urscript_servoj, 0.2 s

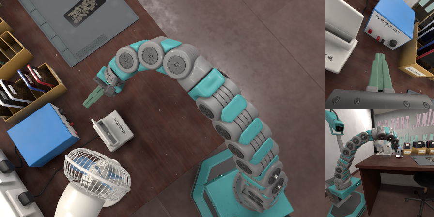R joints -22 12 3 11 45 28 73, 579 433 810, -7 78 -62, 81 41 42, 0. Torso joints 199. Camera 295 320 1694, 18 -10 -98, -44 -90 1
servoj([-0.3905, 0.2057, 0.0505, 0.2006, 0.7884, 0.4953, 1.2682])
rq_move(255)
set_torso([0.199])

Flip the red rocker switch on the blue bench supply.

servoj([-0.3942, 0.2052, 0.0503, 0.2022, 0.7898, 0.4941, 1.2570])
